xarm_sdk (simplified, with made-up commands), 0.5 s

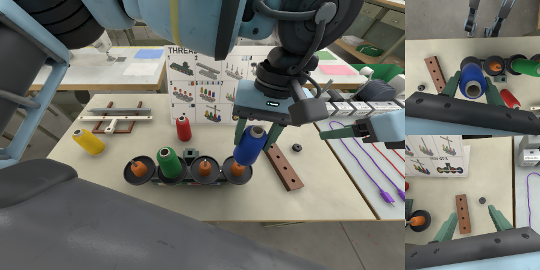R 512 -246 953, 42 27 -87, 54 -84 0, 70. L 399 -33 976, -18 -1 -98, -4 100 0, 51. Base. Head 17 53. Camera 210 21 1220, 57 17 -80, 29 -96 0
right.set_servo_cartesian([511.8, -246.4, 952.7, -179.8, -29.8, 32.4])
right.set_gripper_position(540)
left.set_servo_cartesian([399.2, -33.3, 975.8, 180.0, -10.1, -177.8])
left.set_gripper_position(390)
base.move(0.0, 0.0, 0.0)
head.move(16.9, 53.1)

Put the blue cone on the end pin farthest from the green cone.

right.set_servo_cartesian([511.7, -246.0, 952.9, -179.8, -29.8, 32.4])
left.set_servo_cartesian([399.1, -33.5, 935.7, 180.0, -10.1, -177.8])
left.set_gripper_position(270)
base.move(0.0, -0.1, 0.0)
